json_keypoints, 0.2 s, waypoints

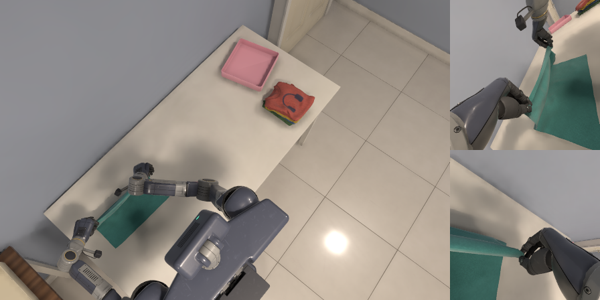R 562 -111 135, -13 -21 -97, 91 -42 -3, 0, tips 16 42 123, 21 56 125, 4 53 124, -12 50 121, -28 53 109. L 560 201 136, 20 -26 -94, -56 76 -33, 0, tips 17 -43 126, 22 -52 126, 4 -51 127, -12 -47 121, -28 -49 109. Base. Camera -78 91 1747, 26 -32 -91, -74 -67 2
{"right": {"points": [578.1, -85.0, 250.7, 552.9, -106.5, 135.0, 571.0, -115.0, 134.3], "thumb": [15.8, 41.8, 122.5], "index": [20.9, 55.8, 125.1], "middle": [4.2, 53.1, 124.3], "ring": [-12.1, 50.4, 121.1], "little": [-28.0, 52.9, 109.0]}, "left": {"points": [536.4, 232.6, 249.4, 554.8, 208.8, 132.8, 565.9, 193.5, 139.3], "thumb": [16.6, -43.0, 125.6], "index": [22.3, -51.7, 126.1], "middle": [4.1, -50.7, 127.3], "ring": [-12.1, -46.9, 121.2], "little": [-28.1, -49.2, 109.1]}, "base": [0.0, 0.0, 0.000]}

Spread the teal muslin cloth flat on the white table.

{"right": {"points": [564.0, -90.9, 238.9, 537.9, -107.5, 122.5, 555.7, -116.6, 121.5], "thumb": [16.5, 47.8, 120.4], "index": [21.0, 51.1, 123.2], "middle": [4.2, 52.9, 124.3], "little": [-28.0, 52.8, 109.0]}, "left": {"points": [525.6, 229.6, 237.9, 540.2, 208.7, 120.2, 551.0, 192.9, 126.0], "thumb": [16.3, -58.8, 120.1], "index": [20.6, -42.0, 123.2], "middle": [4.3, -43.8, 124.0], "ring": [-12.1, -46.8, 121.1], "little": [-27.9, -49.7, 109.1]}, "base": [0.0, -0.1, 0.000]}
